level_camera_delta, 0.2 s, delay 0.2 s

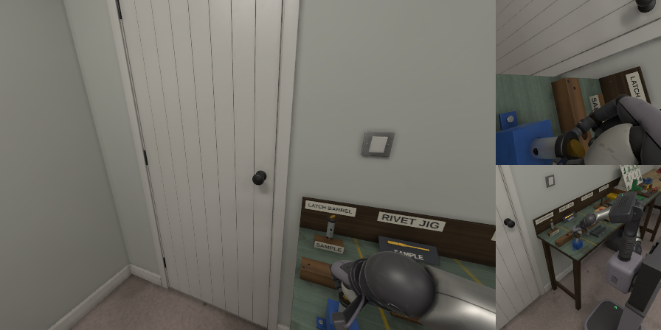R 214 382 265, 24 97 3, -12 0 99, 16, tips 13 18 105, 13 57 105, 6 37 57, -8 35 50. Base. Camera 487, 0 28 96, 100 0 0

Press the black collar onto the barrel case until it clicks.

R500502500500500500501t500499500i500501500m500500501r500500502
